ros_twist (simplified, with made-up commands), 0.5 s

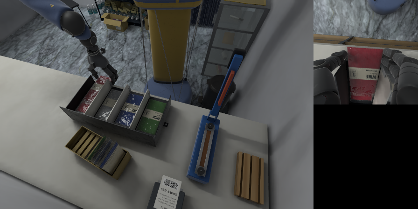R 476 -356 55, 3 -1 -100, 23 97 -1, 96, tips 0 -62 177, 15 57 178, -15 57 178. Base. Camera 1087 39 756, -53 -9 -84, -9 100 -5

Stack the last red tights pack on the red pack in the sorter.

twist: {linear: {x: 0.000, y: 0.000, z: -0.001}, angular: {x: -0.01, y: 0.02, z: 0.00}}
gripper: {position: 0.115}
thumb: {thumb_x: 0.000, thumb_y: -0.020, thumb_z: 0.000}
index: {index_x: 0.000, index_y: 0.023, index_z: 0.000}
middle: {middle_x: 0.000, middle_y: 0.023, middle_z: 0.000}
cmd_vel: {linear: {x: 0.000, y: 0.000}, angular: {z: 0.000}}
